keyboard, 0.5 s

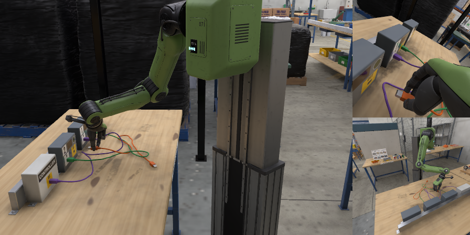R -348 580 1247, -11 99 5, 8 -4 100, 10, tips 15 33 124, 25 57 126, 7 59 125, -10 43 55. Base. Camera 645, -1 35 94, 100 2 0

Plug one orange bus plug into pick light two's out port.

> a34 f14 w3 e2 l1 x10
